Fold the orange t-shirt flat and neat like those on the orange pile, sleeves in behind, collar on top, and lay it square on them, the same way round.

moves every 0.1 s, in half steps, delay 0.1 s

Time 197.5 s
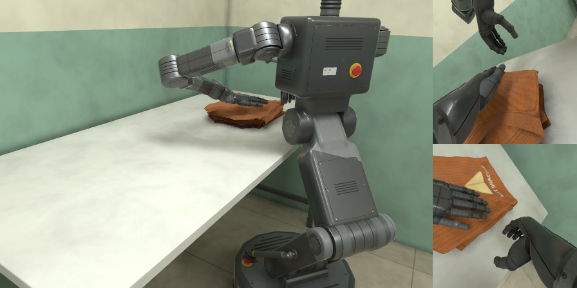C522 R581585610497598481512519597061t515509624i521585626m504585626r487585622l472588609e637519645 L544609621536591522415541467030t556397574i526356597m504346602r482355597l460377585e466548545

R541448529498474499500t500498500i500502500m500502500r500502500 L528492547499496502500
R541452529497474501500t500493500i500507500m500507500r500507500l500505499 L529494546
R543458530497476501500t500497500i500502500m500503500r500503500l500501500 L531496542500496500500
R541462529500478500500t500492500i500508500m500508500r500508500l500505498 L531500540e520500546
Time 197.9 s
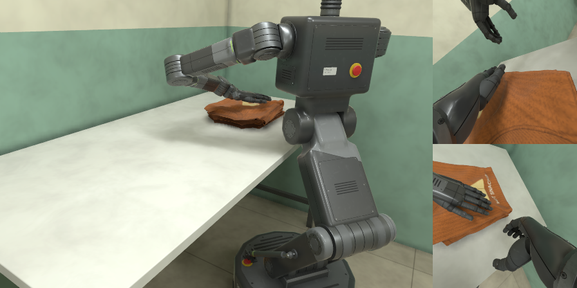C522 R590575616501598480494520598072t515503625i521591626m504591626r487591622l473592608e656511644 L550608631535591522416541465030t556397574i526356597m504346602r482355597l460377585e470549554

R537466529500480500500t500497500i500503500m500503500r500503500 L533500541500498500500
R532474525498484499500t500492500i500508500m500507500r500507500l499508497 L531500540500496500500
R527478522498488499500t500490499i500507499m500511499r501509500l499510495 L530504535
R516486512500492500500t500489498i500508499m500512499l499509496 L524506528498498499500
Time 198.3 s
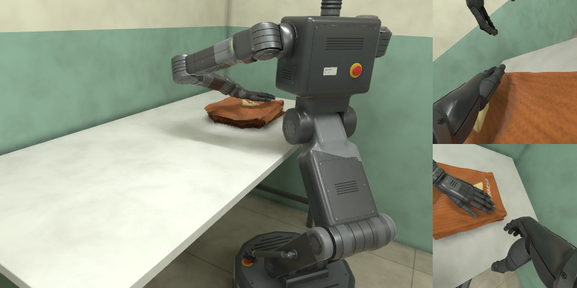C522 R596570622504598479483521596085t515497625i521597626m504596626r487597622l472597606e669509641 L556609638534591523417540463030t556397574i526356597m504346602r482355597l460377585e474549562

R505494503i500507498r500507500 L519506521498498499500
Rt500497499r500504500l500502499 L512510512
L508516506
L505522503
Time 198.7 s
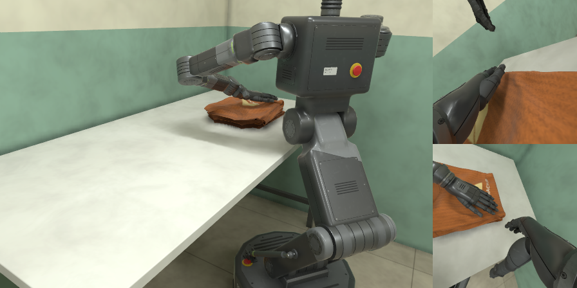C522 R598569623504598479480521596096t515488623i521605624m503606625r488606622l472604602e673508639 L559611643534591522417540462030t556397574i526356597m504346602r482355597l460377585e478551567

L504526502
L503526499
L503524499
L501514498
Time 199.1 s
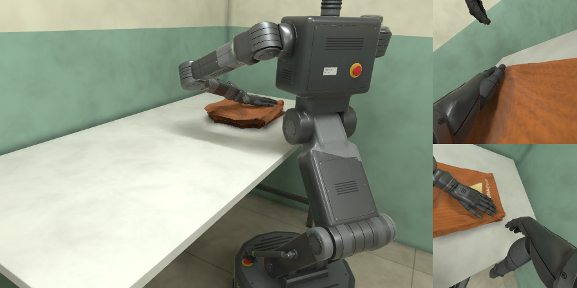C522 R598569623504598480481521596096t515488623i521606624m503606625r488607622l472604602e673508639 L560617643534591522417540462030t556397574i526356597m504346602r482355597l460377585e480556567

hold
L501498498
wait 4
R499498497 L499498497
hold
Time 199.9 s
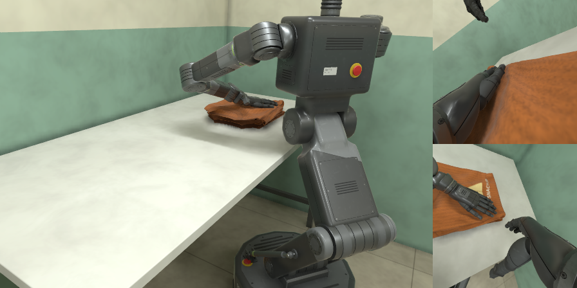C522 R598569623504598480481521596096t515488623i521606624m503606625r488607622l472604602e673508640 L560618643534591522417541462030t556397574i526356597m504346602r482355597l460377585e481557567

hold
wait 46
L499480497e491480504
L497460496e484466505
L495448497500498500500e479456505
